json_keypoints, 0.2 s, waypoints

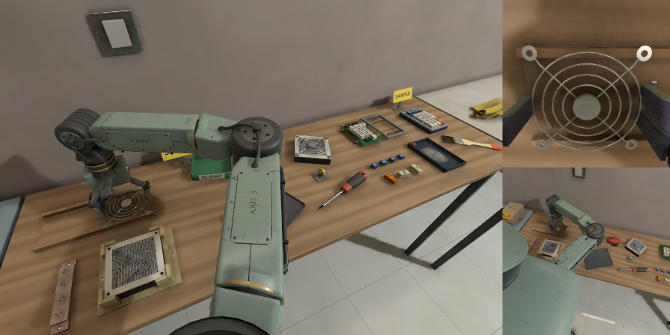R 726 163 21, 0 0 -100, -5 100 0, 108. Base. Head -20 44. Camera 233 -28 544, 68 -25 -70, -34 -94 0
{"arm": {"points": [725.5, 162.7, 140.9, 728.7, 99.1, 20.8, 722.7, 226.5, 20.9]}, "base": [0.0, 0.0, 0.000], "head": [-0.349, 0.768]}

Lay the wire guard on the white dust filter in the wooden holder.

{"arm": {"points": [725.0, 162.7, 151.9, 728.2, 101.0, 31.8, 722.4, 225.0, 32.0]}, "base": [-0.2, 0.1, 0.000]}
